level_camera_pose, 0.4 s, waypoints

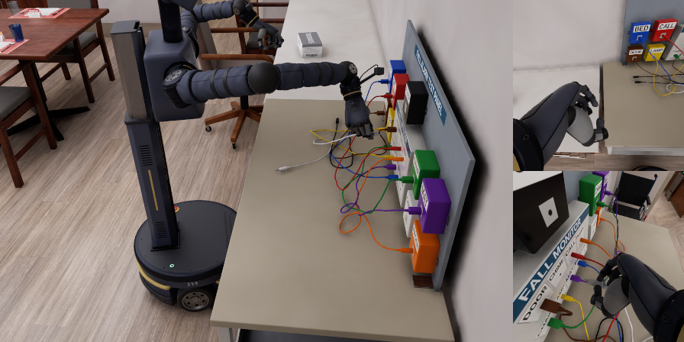R 344 783 1306, 44 90 1, -18 10 -98, 1, tips 18 34 106, 18 56 108, 7 45 62, -10 43 56, -22 41 51. L 37 716 1932, 10 87 -49, -98 0 -19, 13, tips 17 -27 107, 17 -67 107, 6 -43 74, -10 -40 66, -21 -39 59. Base. Camera 941, -2 57 82, 100 4 0
R586696576544590501482510402001t500500500i500500500m500500500r500500500l500500500 L509679733510587451402500481013t500500500i500500500m500500500r500500500l500500500 B500500500

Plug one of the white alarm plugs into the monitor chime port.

R592700575545590503486510402000t501511494i503488492r500499500l501499501 L509679733510587451402500481012m501501499l500501499
